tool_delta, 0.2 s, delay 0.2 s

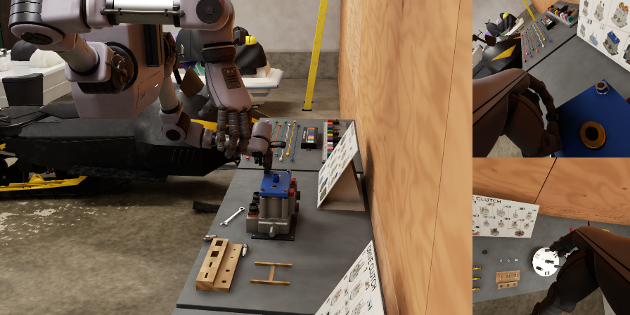R -36 301 1007, -35 89 29, 61 46 -64, 96, tips 15 -12 123, 26 105 124, 5 106 125, -16 106 122, -40 102 103. L 106 780 2016, 0 100 0, -10 0 -99, 5, tips 15 -30 108, 22 -56 109, 5 -43 74, -11 -40 66, -27 -37 59. Base. Camera 1753, -1 33 94, 100 2 0

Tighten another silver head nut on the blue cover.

R500500500t500500500 L501499500499500551495t502483494i499514493m500500497r500499498l500499498 B500500500
